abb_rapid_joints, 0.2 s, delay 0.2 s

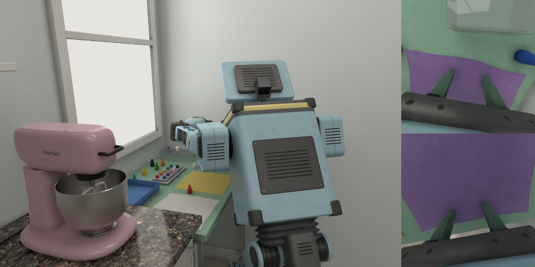R joints 105 8 -75 79 73 -99 9, 538 -3 23, 0 -1 -100, 85 -52 0, 56. L joints 120 21 -96 64 92 -84 101, 638 155 24, 0 0 -100, 85 -52 0, 56. Torso joints 361. Base. Camera -1064 485 609, 96 -17 -24, -18 -98 -3
T_ROB_R: MoveAbsJ [105.1,8.4,-75.3,79.3,72.7,-99.4,9.0], vmax, fine, tool0;
T_ROB_R: g_MoveTo 56.3;
T_ROB_L: MoveAbsJ [119.6,20.6,-96.4,63.7,92.2,-83.7,101.4], vmax, fine, tool0;
T_ROB_L: g_MoveTo 56.5;
Set_torso [361.0];
Set_base [0.0,0.0,0.0];

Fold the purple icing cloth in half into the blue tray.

T_ROB_R: MoveAbsJ [104.0,8.5,-75.8,79.0,71.8,-98.3,8.6], vmax, fine, tool0;
T_ROB_L: MoveAbsJ [118.4,20.3,-96.5,63.0,91.6,-82.7,101.1], vmax, fine, tool0;
